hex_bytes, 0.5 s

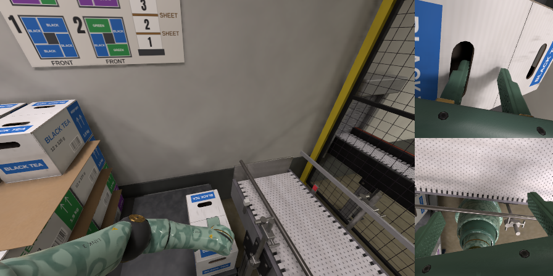R 482 252 -50, -1 100 0, 53 1 -84, 110. L 18 735 370, -13 81 58, -19 -59 79, 39. Base. Head 17 33. Camera 1047, 0 55 84, 100 0 0

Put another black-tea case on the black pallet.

8008008008008008000009249873CF89D80B827A74800800800800800
